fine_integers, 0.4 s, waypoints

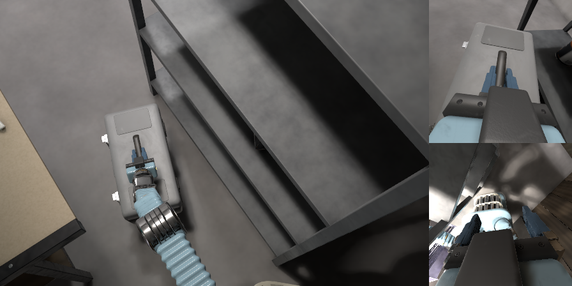R 425 -201 942, 0 0 -100, 0 -100 0, 94. L 606 625 297, 76 35 -55, 42 -91 1, 22. Camera 163 321 1743, 34 3 -94, 17 -98 3
42534,-20149,94221,31406,-21,-22,9400,60570,62455,29715,-25418,-5638,-13733,2190

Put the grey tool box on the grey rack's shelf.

42473,-20191,94285,31406,-11,-35,9400,56810,59780,43820,-25498,-5265,-13954,6
